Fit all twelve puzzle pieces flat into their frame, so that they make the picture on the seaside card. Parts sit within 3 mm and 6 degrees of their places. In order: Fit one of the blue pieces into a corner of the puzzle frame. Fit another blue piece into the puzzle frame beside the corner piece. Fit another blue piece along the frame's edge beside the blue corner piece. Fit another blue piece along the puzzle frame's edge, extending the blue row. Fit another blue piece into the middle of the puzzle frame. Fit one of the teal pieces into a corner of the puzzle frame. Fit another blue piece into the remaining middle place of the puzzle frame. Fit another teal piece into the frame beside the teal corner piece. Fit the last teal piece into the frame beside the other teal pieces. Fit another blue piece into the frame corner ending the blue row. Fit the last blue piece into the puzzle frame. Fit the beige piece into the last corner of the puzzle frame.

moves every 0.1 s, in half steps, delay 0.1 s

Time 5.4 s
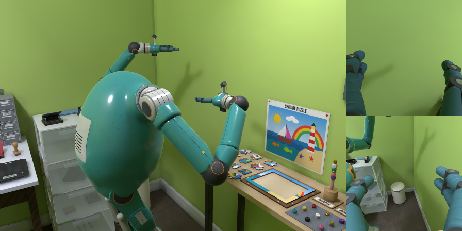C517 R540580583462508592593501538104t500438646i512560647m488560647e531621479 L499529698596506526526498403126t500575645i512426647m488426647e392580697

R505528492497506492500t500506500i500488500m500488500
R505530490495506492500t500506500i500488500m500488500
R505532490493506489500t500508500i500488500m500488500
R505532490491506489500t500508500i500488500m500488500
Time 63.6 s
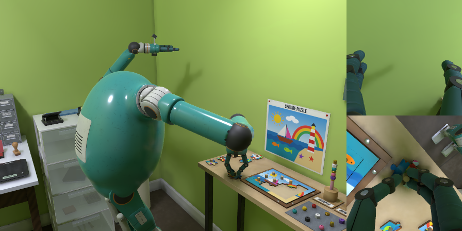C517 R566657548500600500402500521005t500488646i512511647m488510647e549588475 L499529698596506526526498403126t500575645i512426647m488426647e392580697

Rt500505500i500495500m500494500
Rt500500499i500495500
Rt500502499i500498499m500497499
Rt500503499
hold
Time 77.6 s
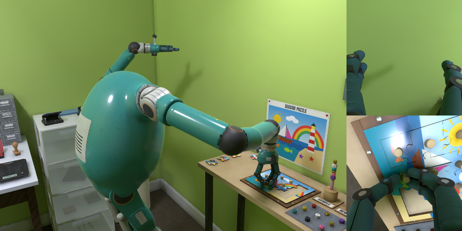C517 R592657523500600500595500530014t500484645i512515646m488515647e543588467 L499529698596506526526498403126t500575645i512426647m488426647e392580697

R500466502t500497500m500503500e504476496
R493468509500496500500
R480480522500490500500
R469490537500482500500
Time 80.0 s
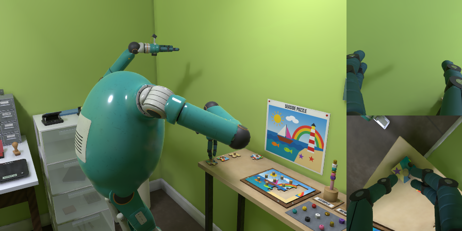C517 R543652584500600500531500595021t500480646i512518646m488518647e558602511 L499529698596506526526498403126t500575645i512426647m488426647e392580697

R500518498
R500520498
R500518500t500504500i500496500m500496500
R500514500t500502500i500499500m500499500
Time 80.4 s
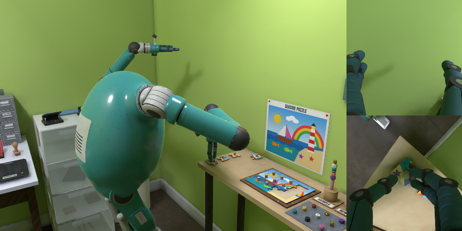C517 R543655583500600500531500595021t500480646i512518646m488518647e557603510 L499529698596506526526498403126t500575645i512426647m488426647e392580697

R500512500i500499500m500499500
Rt500501500i500499500m500499500
R500502500
Rt500503500i500497500m500497500
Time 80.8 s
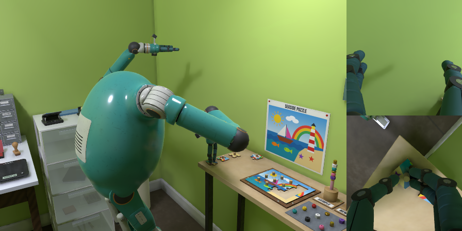C517 R543657584500600500531500595016t500483645i512516646m488516647e557604510 L499529698596506526526498403126t500575645i512426647m488426647e392580697

Rt500505500i500495500m500495500
Rt500505500m500495500
Rt500505500i500495500m500495500
Rt500505500i500495500m500495500
Rt500505500i500495500m500495500
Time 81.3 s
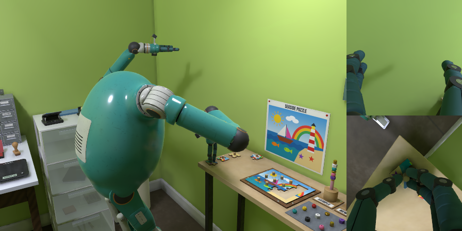C517 R543657584500600500531500595004t500490646i512510647m488510647e557604510 L499529698596506526526498403126t500575645i512426647m488426647e392580697

Rt500500499i500495500m500494500
Rt500502499i500498499m500498499
Ri500499499
hold
hold
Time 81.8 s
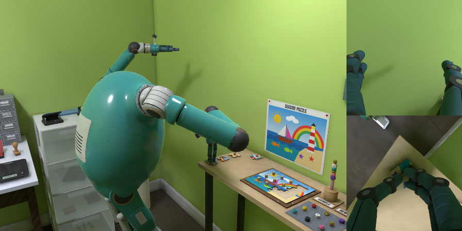C517 R543657584500600500531500595002t500489646i512508647m488508647e557604510 L499529698596506526526498403126t500575645i512426647m488426647e392580697

R500490500
R502478498
R509466491
R516464479
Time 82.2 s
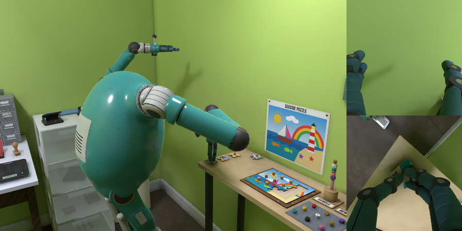C517 R543655583500600500531500595002t500490646i512509647m488509647e557603510 L499529698596506526526498403126t500575645i512426647m488426647e392580697

R530470460500498500500
R545480446500496500500
R554490430500494502500
R561498423500494502500
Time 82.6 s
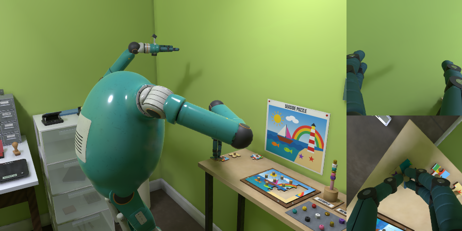C517 R551648574500600500529500596002t500490646i512509647m488509647e558595497 L499529698596506526526498403126t500575645i512426647m488426647e392580697

R563500421500494500500
R563500421500494500500
R563500419500496500500
R563500419500496500500
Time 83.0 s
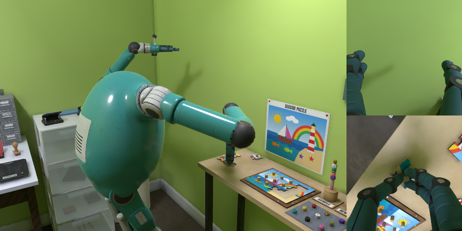C517 R563648558500600500525500597002t500490646i512509647m488509647e554589484 L499529698596506526526498403126t500575645i512426647m488426647e392580697

R565500419500494500500
R565500421498494498500
R563500421498494498500
R563500421500494500500
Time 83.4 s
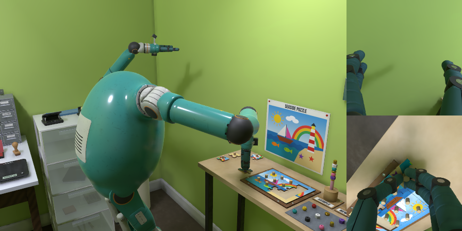C517 R578648539500600500520500598002t500490646i512509647m488509647e548578470 L499529698596506526526498403126t500575645i512426647m488426647e392580697

R565500419500496500500
R563500421500496500500
R556502429500494500500
R549502440
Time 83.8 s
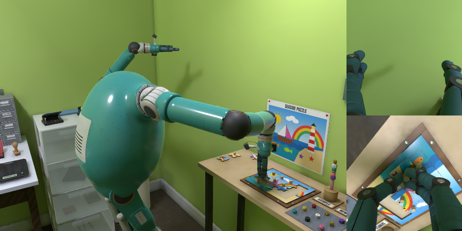C517 R590648523500600500517500598002t500490646i512509647m488509647e545574466 L499529698596506526526498403126t500575645i512426647m488426647e392580697

R536506457500496498500
R523510472
R511520485
R503528494498500500500
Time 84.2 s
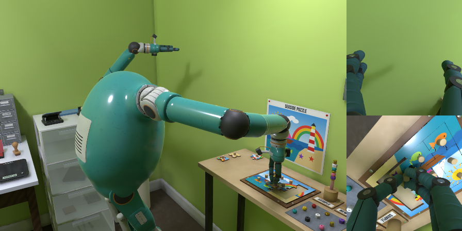C517 R599649513500600501514499599002t500490646i512509647m488509647e544574465 L499529698596506526526498403126t500575645i512426647m488426647e392580697

R500522500
hold
hold
hold
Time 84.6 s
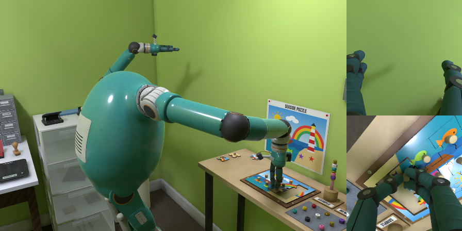C517 R599653513500600500514500599002t500490646i512509647m488509647e544576465 L499529698596506526526498403126t500575645i512426647m488426647e392580697

R500500500
R502502500
R502506500
R500506500
R498506500
R500508500
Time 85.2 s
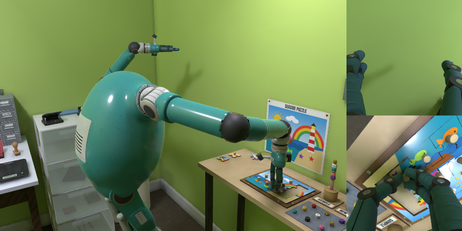C517 R599654513500600500514500599002t500490646i512509647m488509647e544576465 L499529698596506526526498403126t500575645i512426647m488426647e392580697

R500512500
R500512500
hold
hold
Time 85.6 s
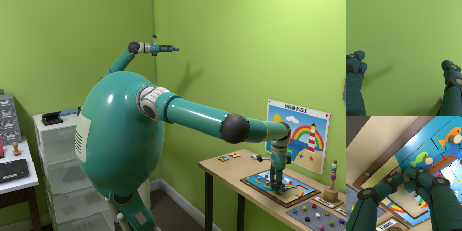C517 R599656513500600500514500599002t500490646i512509647m488509647e544577466 L499529698596506526526498403126t500575645i512426647m488426647e392580697

hold
R498502500
hold
Rt500500499i500501500m500501500
Rt500496500i500504500m500504500
Rt500494500i500506500m500506500
Ri500506500m500506500
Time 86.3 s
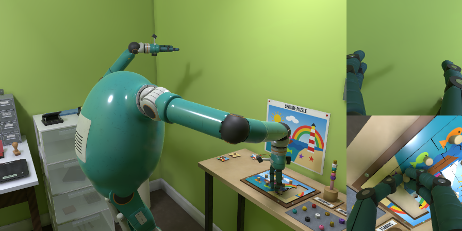C517 R599656512500600500514500599008t500487646i512512647m488512647e544577466 L499530698596506526526498403126t500575645i512426647m488426647e392580697

hold
Rm500502500
hold
R500496500t500496500i500503500m500503500
R500482500i500503500
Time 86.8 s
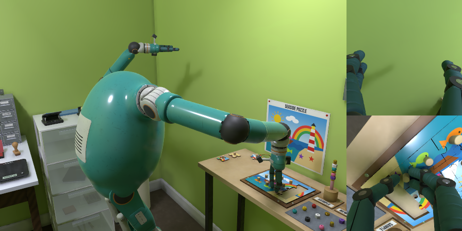C517 R599656512500600500514500599014t500484646i512515647m488515647e544577466 L499529698596506526526498403126t500575645i512426647m488426647e392580697

R502468502
R497470512
R488480525
R478490542500498502500e507496509
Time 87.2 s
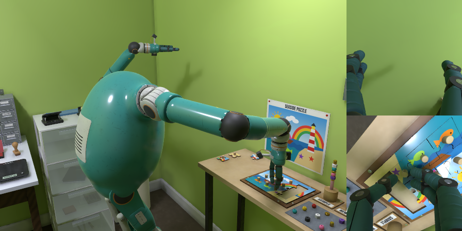C517 R598651514501600500514500599021t500480646i512518647m488518647e544575465 L499529698596506526526498403126t500575645i512426647m488426647e392580697

R468494561
R461496579
R456500588500498500500
R456500590
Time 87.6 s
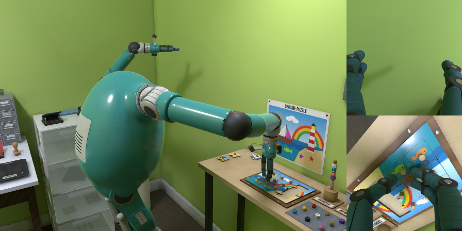C517 R591650529500600500513500599021t500480646i512518647m488518647e548578471 L499530698596506526526498403126t500575645i512426647m488426647e392580697

R454500590
R454500590
R454500590
R454500590500498500500
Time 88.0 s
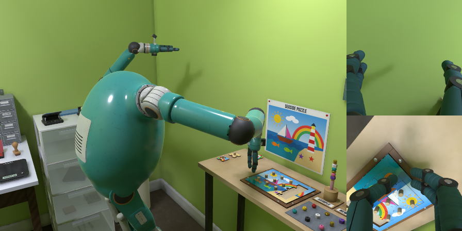C517 R581649549500600500513500599021t500480646i512518647m488518647e554586481 L499529698596506526526498403126t500575645i512426647m488426647e392580697

R454500592
R454500592
R454500590
R454500590502498500500
